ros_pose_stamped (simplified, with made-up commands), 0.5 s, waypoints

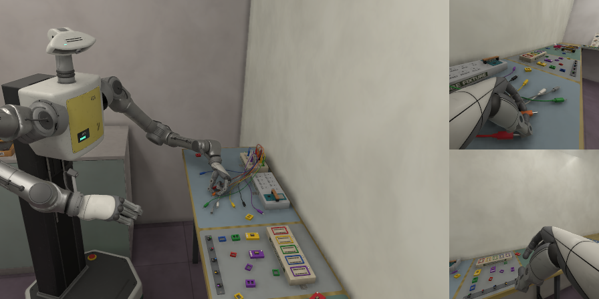R 537 -419 280, 43 60 -67, 90 -22 38, 8, tips 17 33 122, 19 68 124, 7 46 80, -11 44 71. L 612 190 3, -15 -60 -79, -97 25 0, 0, tips 18 -40 122, 20 -60 123, 7 -47 76, -11 -43 68. Base. Camera 967 -1196 901, -21 88 -42, 97 25 5
right_pose: {position: {x: 0.5370, y: -0.4192, z: 0.2804}, orientation: {x: -0.674, y: -0.618, z: -0.397, w: 0.083}}
right_gripper: {position: 0.0083}
right_thumb: {thumb_x: 0.0168, thumb_y: 0.0329, thumb_z: 0.1220}
right_index: {index_x: 0.0185, index_y: 0.0683, index_z: 0.1239}
right_middle: {middle_x: 0.0071, middle_y: 0.0465, middle_z: 0.0795}
right_ring: {ring_x: -0.0111, ring_y: 0.0438, ring_z: 0.0709}
left_pose: {position: {x: 0.6124, y: 0.1896, z: 0.0032}, orientation: {x: 0.581, y: -0.746, z: 0.200, w: 0.258}}
left_gripper: {position: 0.0000}
left_thumb: {thumb_x: 0.0180, thumb_y: -0.0399, thumb_z: 0.1216}
left_index: {index_x: 0.0199, index_y: -0.0601, index_z: 0.1230}
left_middle: {middle_x: 0.0072, middle_y: -0.0466, middle_z: 0.0764}
left_ring: {ring_x: -0.0107, ring_y: -0.0434, ring_z: 0.0680}
base: {forward: 0.0000, left: 0.0000, turn_left: 0.000}

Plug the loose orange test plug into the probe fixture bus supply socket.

right_pose: {position: {x: 0.5369, y: -0.4193, z: 0.2801}, orientation: {x: -0.673, y: -0.619, z: -0.396, w: 0.080}}
right_gripper: {position: 0.0080}
right_thumb: {thumb_x: 0.0172, thumb_y: 0.0331, thumb_z: 0.1228}
right_middle: {middle_x: 0.0071, middle_y: 0.0465, middle_z: 0.0797}
right_ring: {ring_x: -0.0111, ring_y: 0.0439, ring_z: 0.0707}
left_pose: {position: {x: 0.6125, y: 0.1887, z: 0.0280}, orientation: {x: 0.581, y: -0.746, z: 0.200, w: 0.258}}
left_thumb: {thumb_x: 0.0189, thumb_y: -0.0503, thumb_z: 0.1178}
left_index: {index_x: 0.0215, index_y: -0.0501, index_z: 0.1181}
left_middle: {middle_x: 0.0072, middle_y: -0.0467, middle_z: 0.0711}
left_ring: {ring_x: -0.0107, ring_y: -0.0446, ring_z: 0.0620}
